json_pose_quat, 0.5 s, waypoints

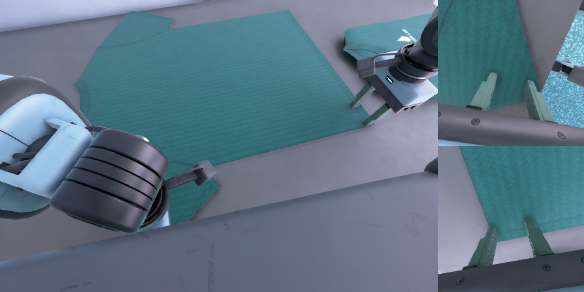R 426 -405 767, 0 0 -100, 100 6 0, 44. L 285 80 767, 0 7 -100, -100 -5 0, 44. Base. Head -12 63. Camera 219 -13 1142, 44 -9 -89, -20 -98 0
{"right": {"position": [0.426, -0.405, 0.767], "rotation": [0.001, 0.686, 0.727, -0.001], "gripper": 0.044}, "left": {"position": [0.285, 0.080, 0.767], "rotation": [0.025, -0.724, 0.689, 0.026], "gripper": 0.044}, "base": [0.000, 0.000, 0.000], "head": [-0.202, 1.100]}

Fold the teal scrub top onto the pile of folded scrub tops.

{"right": {"position": [0.426, -0.405, 0.762], "rotation": [0.000, 0.686, 0.727, -0.001]}, "left": {"position": [0.286, 0.080, 0.763]}}
